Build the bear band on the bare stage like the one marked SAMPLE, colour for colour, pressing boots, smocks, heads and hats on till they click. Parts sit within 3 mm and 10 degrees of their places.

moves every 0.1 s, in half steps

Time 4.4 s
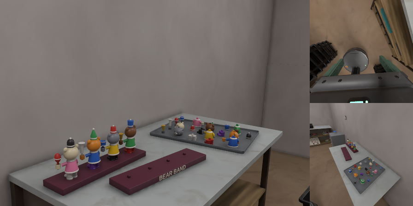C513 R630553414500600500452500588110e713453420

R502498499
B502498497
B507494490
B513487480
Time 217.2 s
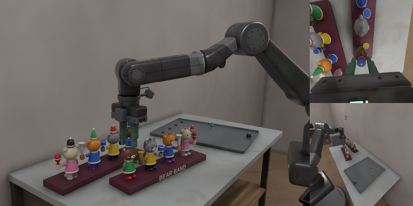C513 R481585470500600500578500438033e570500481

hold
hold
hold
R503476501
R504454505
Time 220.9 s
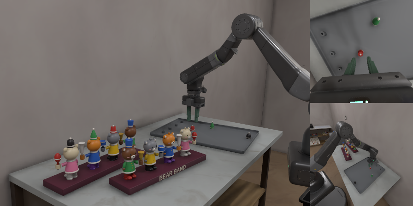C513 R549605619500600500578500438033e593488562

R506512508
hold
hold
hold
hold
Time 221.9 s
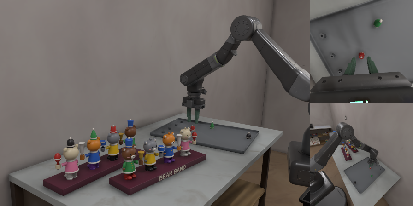C513 R549607620500600500578500438033e593489563

R504508498
R504518498
R502522499
R499522498
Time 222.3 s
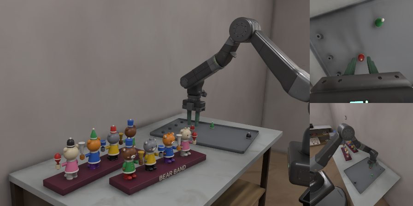C513 R550611620500600500578500438033e592491564

R501524497
R501522497
R502514499
R502508499
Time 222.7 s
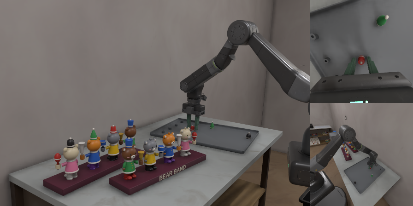C513 R550615620500600500578500438033e590493565

R501504497
hold
hold
R502498499500500500485
hold
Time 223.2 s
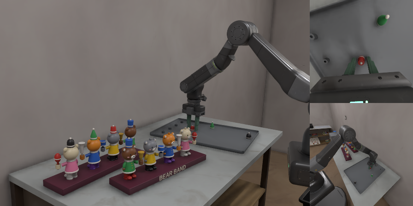C513 R550616620500600500578500438033e590494565

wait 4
R501498497500500500495
hold
hold
R500478496500498500500
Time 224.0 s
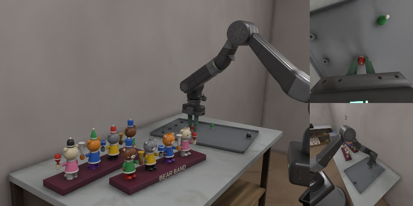C513 R550616620500600500578500438022e590494565

R496458487500494500500
R486448462500488500500
R476446436500482500500
R470454419500480500500
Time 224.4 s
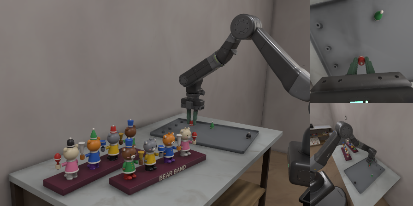C513 R547606612500600500583500445022e592486558

R467466412500478500500
R465474408500476500500
R466478405500476500500
R466478405498474501500
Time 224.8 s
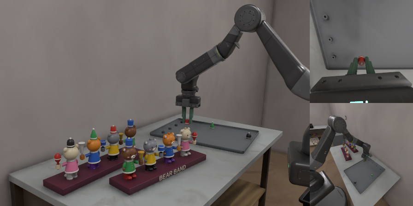C513 R539599592500600501592500461022e591480545

R467480407498474501500
R465480408500474500500
R464480406500472500500
R464480406498472501500
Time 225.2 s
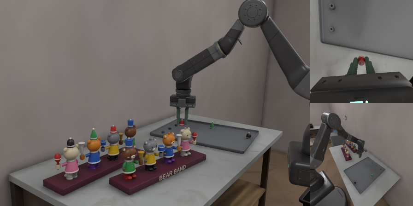C513 R531595572500600501598500481022e590476533

R467480407498472501500
R467480407500472500500
R467480407500472500500
R465480408498470501500
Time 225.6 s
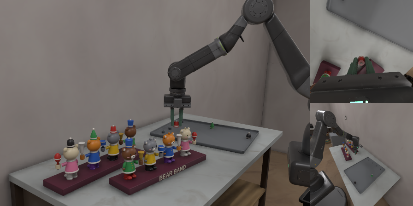C513 R523591551500600501600500503022e589474522

R465478408498472501500
R466478410500472500500
R466480410500472500500
R467480407500474500500
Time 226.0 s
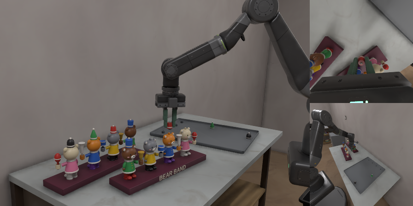C513 R514587530500600500597500525022e588474512

R467480407498474501500
R468480409498474501500
R466480410498476501500
R465480408500476500500
